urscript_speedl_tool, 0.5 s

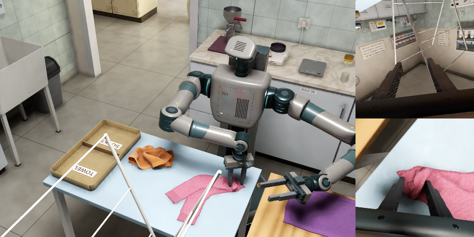R 281 1275 1212, 0 100 0, -99 0 -17, 48. L 354 1075 973, -94 -13 -31, 31 0 -95, 60. Base. Camera 2092, 0 59 81, 100 0 0

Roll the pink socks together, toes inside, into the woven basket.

speedl(in_tool([-0.002, -0.002, 0.006, -0.08, 0.01, -0.01]), a=5) # right
rq_move(197) # right
speedl(in_tool([0.000, 0.000, 0.000, 0.00, 0.00, 0.00]), a=5) # left
rq_move(136) # left
set_base([0.000, 0.000, 0.000])
